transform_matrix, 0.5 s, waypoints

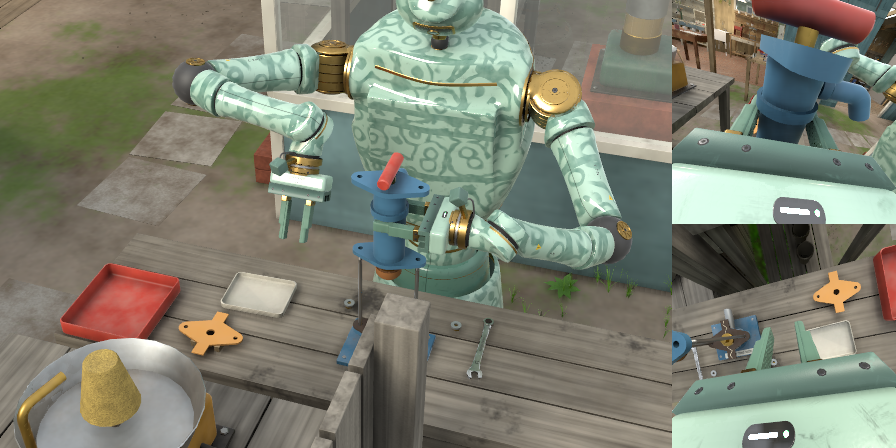R 517 -174 239, 49 0 -87, 0 -100 0, 31. L 534 14 340, 1 -100 0, -100 -1 2, 58. Base. Camera 1803 385 1316, -75 -28 -60, -33 94 -2
right matrix: 0.871 0.005 0.492 0.517 0.003 -1.000 0.005 -0.174 0.492 -0.003 -0.871 0.239; gripper: 0.031
left matrix: 0.021 -1.000 0.010 0.534 -0.005 -0.010 -1.000 0.014 1.000 0.021 -0.005 0.340; gripper: 0.058
base: 0.000 0.000 0.000

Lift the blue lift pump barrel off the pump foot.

right matrix: 0.870 0.005 0.493 0.511 0.003 -1.000 0.005 -0.136 0.493 -0.003 -0.870 0.240
left matrix: 0.020 -1.000 0.010 0.532 0.004 -0.010 -1.000 0.064 1.000 0.020 0.003 0.397; gripper: 0.048
